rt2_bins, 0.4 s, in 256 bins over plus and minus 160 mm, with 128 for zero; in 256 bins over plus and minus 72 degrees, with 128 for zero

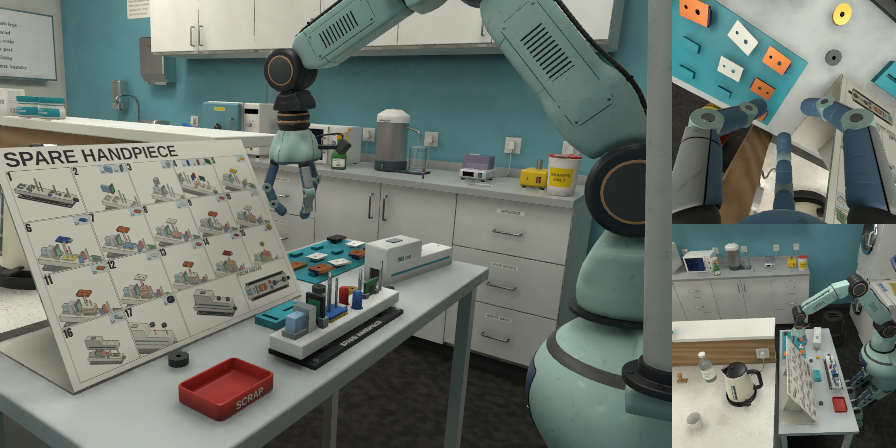R 525 15 137, -1 -11 -99, 0 99 -11, 42, tips 0 -29 146, 25 14 146, -25 14 147. Base. Camera -75 800 327, 53 -82 -22, -83 -55 4

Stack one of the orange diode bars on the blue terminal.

0 183 102 104 137 128 128 180 128 128 128 128 128 128 128 128 128 128 128 128
